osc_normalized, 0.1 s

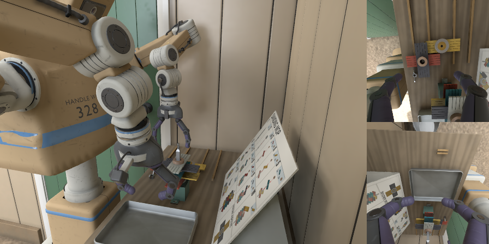R 340 -226 171, 0 26 -97, -100 1 0, 52, tips 0 -34 133, 0 34 133. L 269 166 130, 0 5 -100, 100 -4 0, 110, tips 0 64 146, 0 -63 147. Base. Camera 522 -631 465, -24 93 -29, 97 25 0

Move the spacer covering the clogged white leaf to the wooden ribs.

[0.000, 0.000, 0.000, 0.000, 0.000, 0.000, 0.18, 0.000, 0.000, 0.000, 0.000, 0.000, 0.000, 0.055, -0.062, 0.058, -0.002, 0.005, -0.088, -0.49, 0.000, -0.014, 0.001, 0.000, 0.031, 0.002, 0.000, 0.000, 0.000]
